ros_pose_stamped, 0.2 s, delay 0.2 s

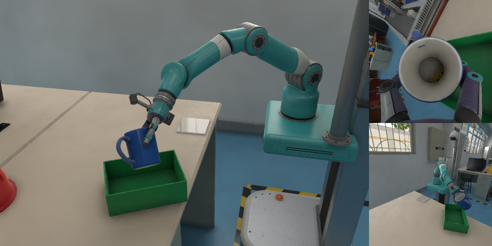R 481 522 946, 20 82 -54, 53 -55 -64, 69, tips 0 -42 122, 10 41 123, -10 42 123. Camera 169 1207 1429, 24 -84 -49, -97 -26 -3
pose: {position: {x: 0.4808, y: 0.5222, z: 0.9462}, orientation: {x: -0.854, y: -0.200, z: -0.220, w: 0.428}}
gripper: {position: 0.0691}
thumb: {thumb_x: 0.0000, thumb_y: -0.0421, thumb_z: 0.1220}
index: {index_x: 0.0097, index_y: 0.0410, index_z: 0.1233}
middle: {middle_x: -0.0097, middle_y: 0.0418, middle_z: 0.1232}

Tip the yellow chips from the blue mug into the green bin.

pose: {position: {x: 0.4697, y: 0.5489, z: 0.9467}, orientation: {x: -0.855, y: -0.183, z: -0.203, w: 0.441}}
gripper: {position: 0.0543}
thumb: {thumb_x: 0.0000, thumb_y: -0.0094, thumb_z: 0.1154}
index: {index_x: 0.0097, index_y: 0.0138, index_z: 0.1194}
middle: {middle_x: -0.0097, middle_y: 0.0144, middle_z: 0.1193}
